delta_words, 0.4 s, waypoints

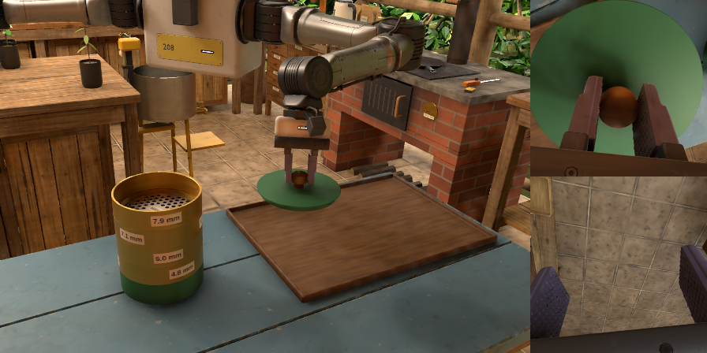R -698 328 1147, 0 100 -2, -76 1 65, 94. L 75 384 812, -1 95 -30, -100 0 5, 29. Base. Camera 589, 2 43 90, 100 -4 0

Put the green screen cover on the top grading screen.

R right 0 L left 106 up 52 near 97 tipnear 1 cw 16 close 29 B500500500
